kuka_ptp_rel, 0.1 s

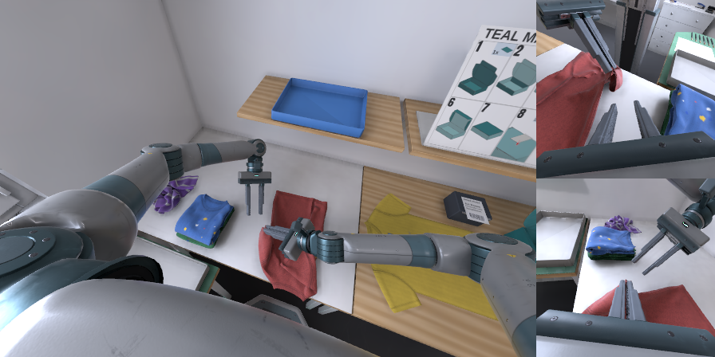R joints 54 27 -108 118 6 -37 50, 406 113 901, 22 75 -62, 96 -28 0, 4. L joints 56 30 -82 68 104 -98 -107, 475 196 873, -70 -21 -68, -50 83 25, 39. Torso joints 876. Base. Head 18 52. Camera 128 24 1593, 58 19 -79, 31 -95 0

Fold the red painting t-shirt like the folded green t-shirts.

R: PTP_REL {A1 -0.01, A2 -0.17, A3 0.04, A4 -0.06, A5 0.05, A6 -0.11, A7 0.01}
R: GRIP(5.8)
L: PTP_REL {A1 -0.01, A2 -0.60, A3 -0.03, A4 -0.89, A5 -0.07, A6 -0.66, A7 -2.24}
